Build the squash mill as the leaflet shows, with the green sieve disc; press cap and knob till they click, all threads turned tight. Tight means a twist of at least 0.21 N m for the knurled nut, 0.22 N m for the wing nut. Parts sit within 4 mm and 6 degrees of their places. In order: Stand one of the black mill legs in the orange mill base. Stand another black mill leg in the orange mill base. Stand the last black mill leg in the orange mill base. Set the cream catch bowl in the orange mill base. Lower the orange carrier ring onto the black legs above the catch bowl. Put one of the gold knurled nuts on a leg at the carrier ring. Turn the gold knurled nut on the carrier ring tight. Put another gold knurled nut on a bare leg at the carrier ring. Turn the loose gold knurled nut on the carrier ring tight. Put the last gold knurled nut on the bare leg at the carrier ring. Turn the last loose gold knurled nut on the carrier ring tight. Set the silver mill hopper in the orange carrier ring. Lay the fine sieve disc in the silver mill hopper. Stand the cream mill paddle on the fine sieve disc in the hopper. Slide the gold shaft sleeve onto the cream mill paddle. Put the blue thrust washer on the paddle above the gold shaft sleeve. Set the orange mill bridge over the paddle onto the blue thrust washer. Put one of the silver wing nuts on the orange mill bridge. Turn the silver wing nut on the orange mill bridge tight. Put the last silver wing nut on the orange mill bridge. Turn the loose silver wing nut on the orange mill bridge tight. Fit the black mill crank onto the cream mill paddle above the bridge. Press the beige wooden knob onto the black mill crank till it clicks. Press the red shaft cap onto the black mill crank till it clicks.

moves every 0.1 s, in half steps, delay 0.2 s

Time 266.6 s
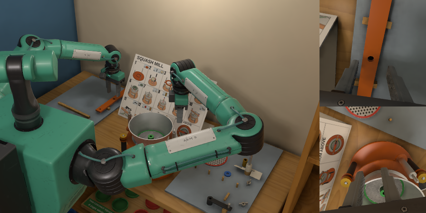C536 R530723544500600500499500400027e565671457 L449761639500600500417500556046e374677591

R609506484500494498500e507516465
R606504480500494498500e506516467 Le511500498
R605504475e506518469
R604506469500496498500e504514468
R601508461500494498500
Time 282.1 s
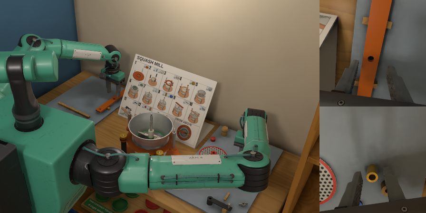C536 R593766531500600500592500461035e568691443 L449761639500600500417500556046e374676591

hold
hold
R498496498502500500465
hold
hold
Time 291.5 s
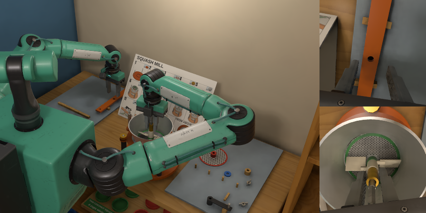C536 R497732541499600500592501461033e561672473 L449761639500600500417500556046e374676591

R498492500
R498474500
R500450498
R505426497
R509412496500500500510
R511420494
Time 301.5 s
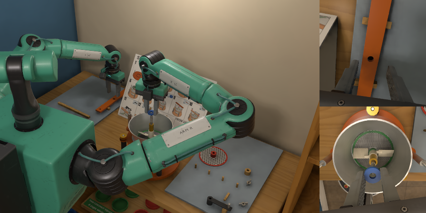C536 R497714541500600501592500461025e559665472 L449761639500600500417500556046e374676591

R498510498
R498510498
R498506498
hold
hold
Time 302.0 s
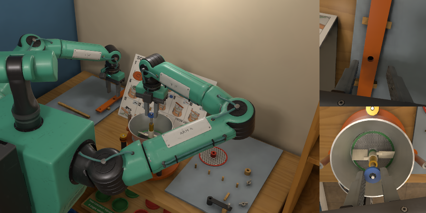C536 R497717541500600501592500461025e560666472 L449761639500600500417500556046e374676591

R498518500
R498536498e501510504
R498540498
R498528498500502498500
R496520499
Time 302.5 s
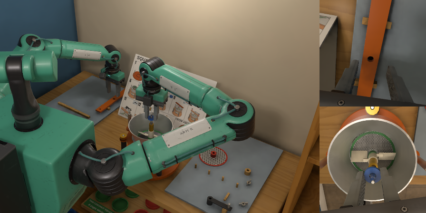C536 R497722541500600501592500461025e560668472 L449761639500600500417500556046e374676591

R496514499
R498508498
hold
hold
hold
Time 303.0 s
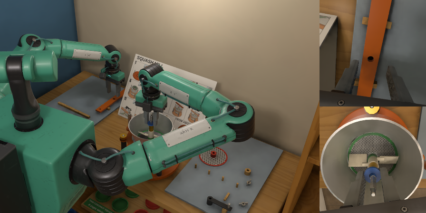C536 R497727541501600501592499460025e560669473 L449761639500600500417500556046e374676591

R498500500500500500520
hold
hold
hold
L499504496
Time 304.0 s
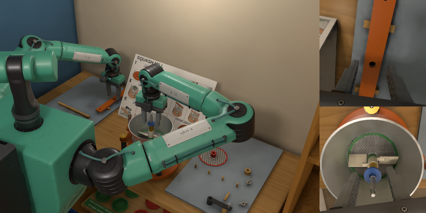C536 R497727541501600501592500460045e560670473 L450765637500600500417500556046e374678591

L498510498
L496504497
hold
L496498499500498500460
L498498500500498500460
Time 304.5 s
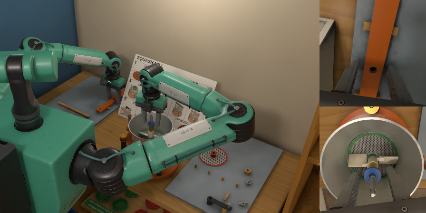C536 R497727541501600501592500460045e560669473 L450769637500600500417500556046e375680592

L498498498500500500460
L498498498500502500470
hold
hold
hold
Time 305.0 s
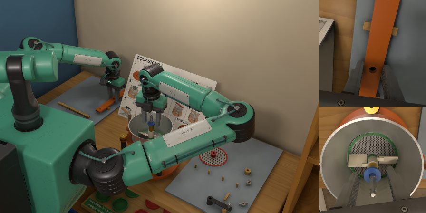C536 R497727541501600501592500460045e560669473 L450769637500600500417500556030e375680592

hold
R498476498 L498478498
R500454498 L499454496
R507432495 L501422494
R512424492500500500487 L502402490500502500500
R520434490 L504390489500506500500
R531454486 L507388487500506500500
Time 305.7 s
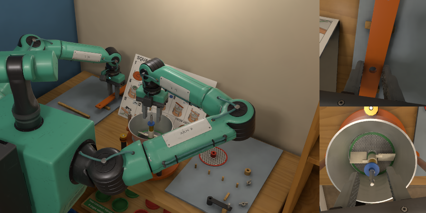C536 R498717540501600501592500460041e560665470 L450758637500600500417500556030e373673591

R551478479 L507390487500506500500e503448484
R570494473500502500500 L507388485500506500500
R588510466e522528429 L507386483500506500500
R597522464500502500500e521534421 L507388485500506500500
R599530462e517538424 L505392487
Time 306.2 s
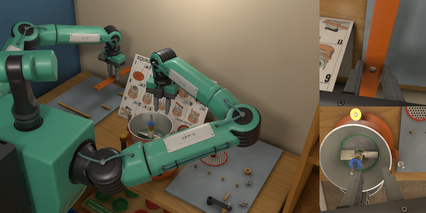C536 R511709536501600501592500460032e564668457 L452730634500600500420500560030e372659587

R595536463500502498500e514542429 L505398487500504500500
R592544465500504498500e509538434 L505416487500504500500
R590548466 L505436487500506500500
R588552466 L505462483500508500500
R584556465498502500500 L510482478500514500500
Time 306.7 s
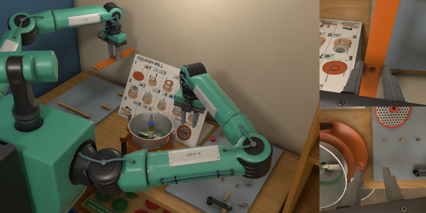C536 R534718527500600501591500458032e567676441 L454706631500600500423500563030e373650583

R584556467 L516494469500520500500
R586556468500502498500 L524498460500526500500
R586556468500502498500 L530498449500528500500
R586556466 L536498442500528500500
R586556468500502500500 L538498438500530500500
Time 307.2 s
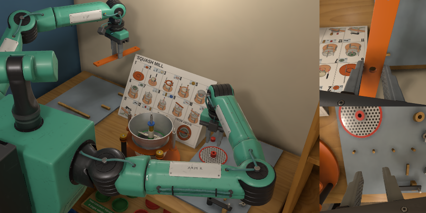C536 R560734518500600500590500456032e566687424 L459702623499600500435500576030e375648581

R584556467 L539500436498534500500
R584558467500502498500 L544500429498538500500e533496488
R581556469500502498500 L550502422500538500500
R568554473 L553500417500538500500
R551552477500502498500 L553502417500536500500
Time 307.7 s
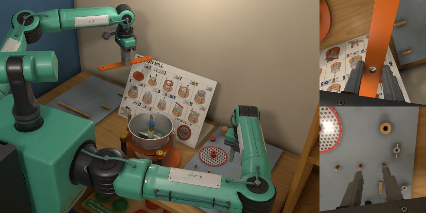C536 R580748510500600500589500455032e565691418 L469702608499600500457500590030e380646579

R527542489 L548502420500536500500
R509532496 L547502424498538500500
R500516500 L545500425498538500500
Re500494508 L547502426500538500500
L547502424500538500500
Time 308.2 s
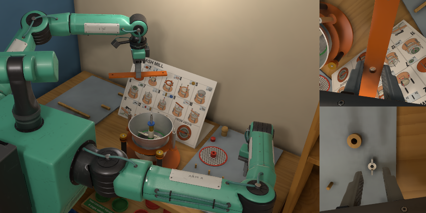C536 R592761505500600500589500454032e565692417 L483703587499600500490500599030e390646575

L547502424500538500500
L547500424498536498500
L547500426500536498500
R496496499 L547502426500538500500
L547504426500538500500e559510458
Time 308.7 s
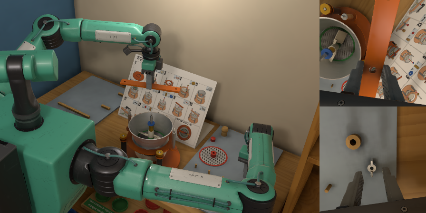C536 R592762505501600500589500454032e565692417 L496704568499600500523500597030e403647570

L542510431498536500500
L536516442500530500500
L519524463500518500500
L507526485
L498516498
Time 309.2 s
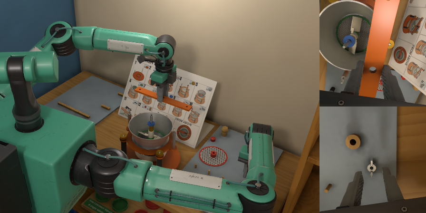C536 R592762505501600500589500454032e565692417 L508706550499600500553501585030e415650561

L496504499
hold
hold
hold
hold
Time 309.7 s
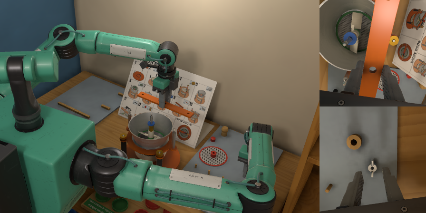C536 R592762506501600500589500454032e565692417 L509710549499600500555501583030e417652561

hold
L494496501
hold
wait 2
L482500488
L468502477
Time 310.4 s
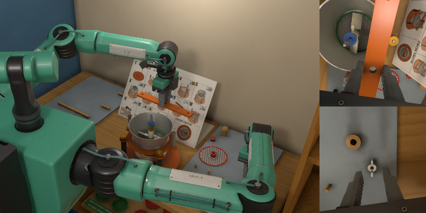C536 R592762506501600500589500454032e565692417 L509710549499600500555501583030e417651561

L458502474
L455502471
L456504473498500500500
L464504477
L476508485
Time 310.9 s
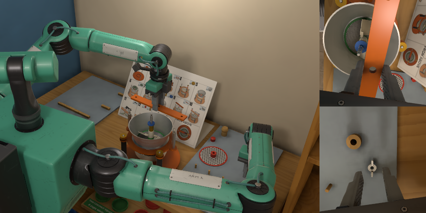C536 R592762506501600500589500454032e565692417 L501711543499600500555501583030e409648565

L487510491
L495512495
L496512497
L496514499
L496516499
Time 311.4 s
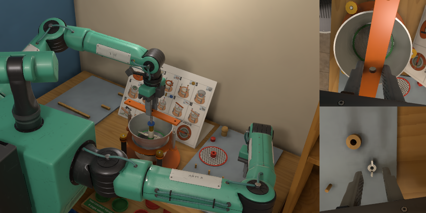C536 R592762506501600500589500454032e565692417 L497714541499600499555501584030e408648567

L496516499
L496514499
L496510499
L496508499
L496508499
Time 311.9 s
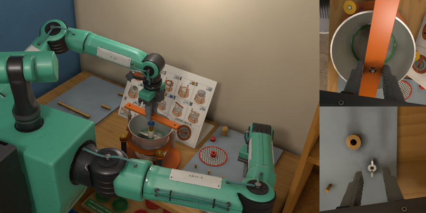C536 R592762506501600500589500454032e565692417 L497719541499600499555501583030e408650567

L496508499
L496508499
L496508499
hold
hold
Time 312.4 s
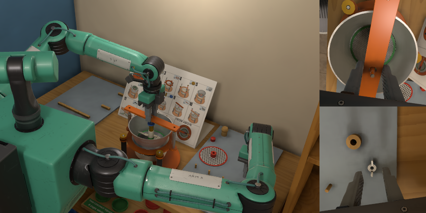C536 R592762506501600500589500454032e565692417 L496722541499600499555501583030e408652568

hold
L496498497
L498502498
L498504498
L498506500
L496506499
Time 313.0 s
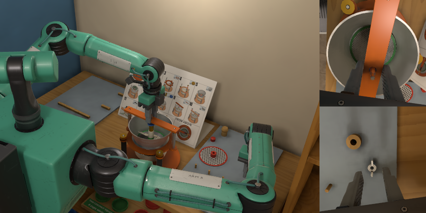C536 R592762506501600500589500454032e565692417 L497723541499600499555501584030e409653568

L496508499
L496498499
hold
hold
hold
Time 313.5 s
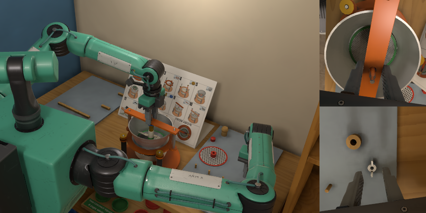C536 R592762506501600500589500454032e565692417 L497724541499600499555501584030e409653569

L498496498
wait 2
L496494499
L496492499
L496490497
L496492497
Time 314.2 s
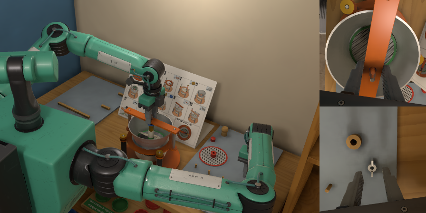C536 R592762506501600500589500454032e565692417 L497724541499600499555501583030e409653568

hold
L498496500
hold
L496496499
hold
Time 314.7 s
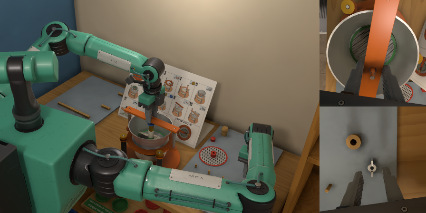C536 R592762506501600500589500454032e565692417 L497722541499600499555501583030e409652568

L498500498
L498504498
L498506498
L498506498
L498508498
L498498498
hold
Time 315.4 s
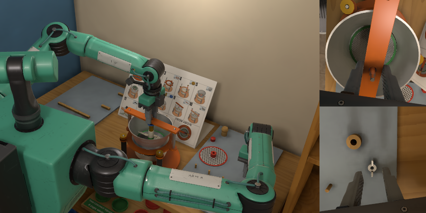C536 R592762506501600500589500454032e565692417 L497724541499600499555501584030e409653568

hold
hold
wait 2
L498494498
L498492498
L498490498
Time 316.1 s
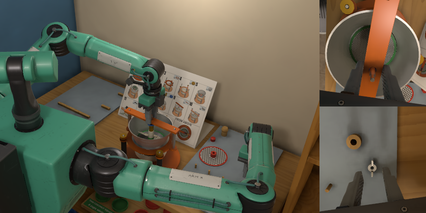C536 R592762506501600500589500454032e565692417 L497724541499600499555501584030e409653568

L498490498
hold
hold
hold
hold
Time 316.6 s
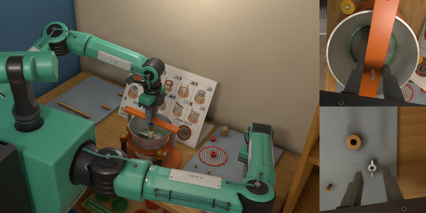C536 R592762506501600500589500454032e565692417 L497723541499600499555501583030e409653568

L498500500500498498500
L500504502
L500506502
L498508500
L498508500
L498496500
hold
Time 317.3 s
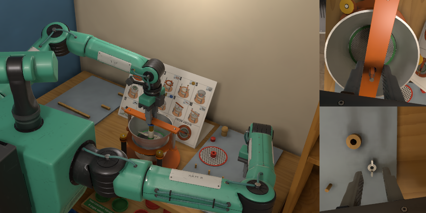C536 R592762505501600500589500454032e565692417 L497724541499600500554501584030e409653568

hold
hold
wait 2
L498494500
L498492500
L498490500
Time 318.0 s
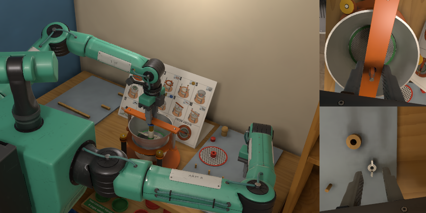C536 R592762506501600500589500454032e565692417 L497724541499600499554501584030e409653568

L498490500
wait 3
L496498499
L494500497500502500500
L494504497
L494508497
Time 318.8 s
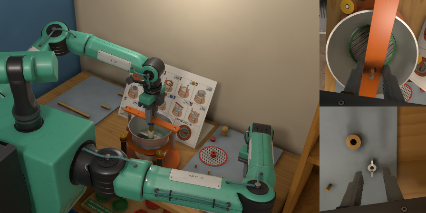C536 R592762506501600500589500454032e565692417 L497722541499600499554501584030e409653568

L496508497
L496508497
L496510499
L496496499
hold
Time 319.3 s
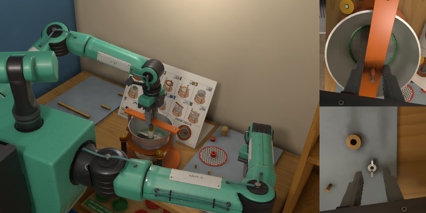C536 R592762506501600500589500454032e565692417 L497724541500600499555501584030e409653569

hold
hold
hold
hold
L498494498
L498490498
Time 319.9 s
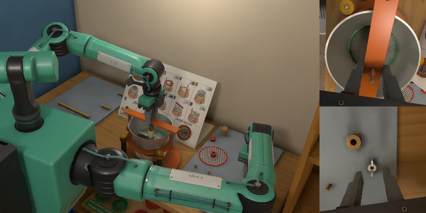C536 R592762506501600500589500454032e565692417 L496724541499600499555501583030e409653569

L496490497
L496490497
hold
hold
hold
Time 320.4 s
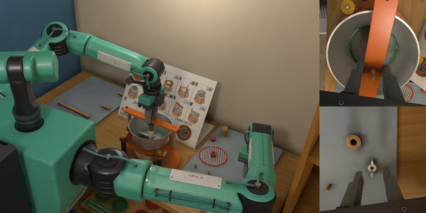C536 R592762506501600500589500454032e565692417 L497723540499600499555501584030e409653568

L496498499
L496500501
L495504503
L496506501
L498506500
L498506500
L498508500
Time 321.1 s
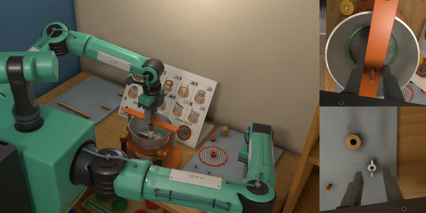C536 R592762506501600500589500454032e565692417 L496724541499600499555501583030e409653569

L496498499
hold
hold
hold
hold
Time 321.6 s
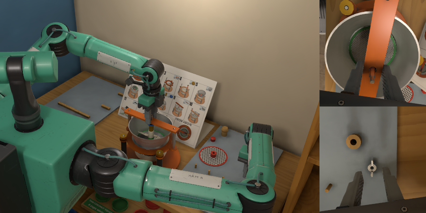C536 R592762506501600500589500454032e565692417 L496724541499600499555501584030e409654569

hold
L498494500
L498492500
L498490500
L496490499
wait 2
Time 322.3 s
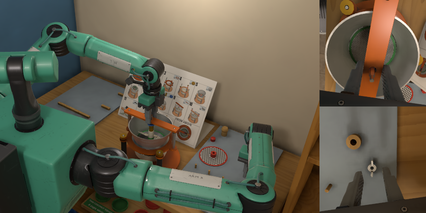C536 R592762506501600500589500454032e565692417 L496723541499600499555501584030e409653569

hold
hold
L496502497
L496504497500498500500
L496506497
L498506498
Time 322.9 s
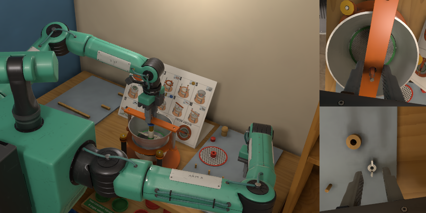C536 R592762506501600500589500454032e565692417 L496723541499600499555501584030e408653569

L496508497
L496498499
hold
hold
hold
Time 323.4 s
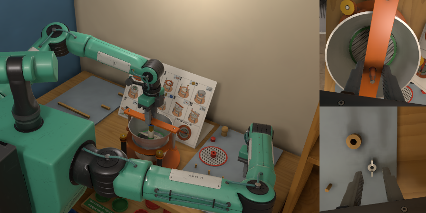C536 R592762506501600500589500454032e565692417 L496724541499600499554501584030e409654569

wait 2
L496494497
L496492497
L498490498
L498490500
hold
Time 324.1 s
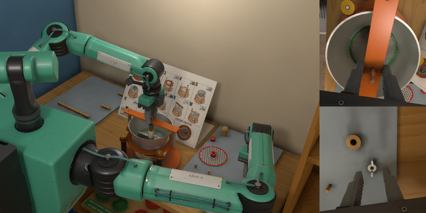C536 R592762506501600500589500454032e565692417 L496724541499600499554501584030e409653569

hold
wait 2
L500500498500502498500
L501502496
L499506496
L498496498
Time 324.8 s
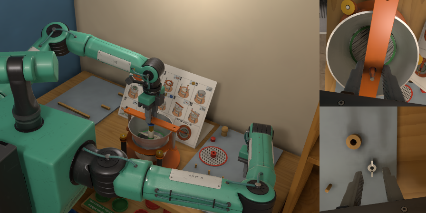C536 R592762506501600500589500454032e565692417 L497723541499600499555501584030e409653569

hold
hold
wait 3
L499494496
L499490496
L499488496
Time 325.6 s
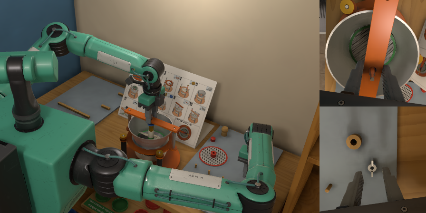C536 R592762506501600500589500454032e565692417 L497723541499600499555501584030e409653569

L498490498
L498492498
hold
hold
hold
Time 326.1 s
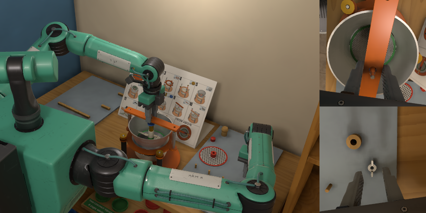C536 R592762506501600500589500454032e565692417 L497722541500600499555501584030e409653569

L500498498
L500502500
L500504500500500500500
L500508500
L500508500
L500510500
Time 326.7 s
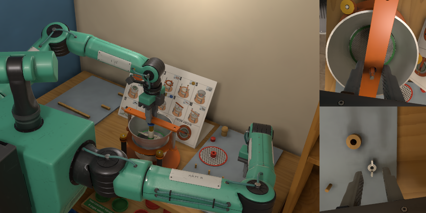C536 R592762506501600500589500454032e565692417 L497723541499600500555501584030e409653568

L498494500
hold
L498494500500500500500
hold
hold
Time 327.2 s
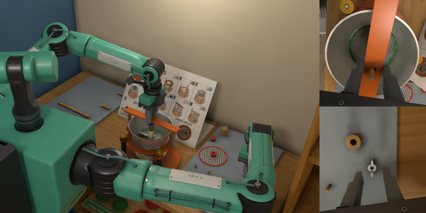C536 R592762506501600500589500454032e565692417 L497723541499600499555501584030e409654569

hold
L500492500500500498500
L500490500
L500488500
L500490500
L500492500
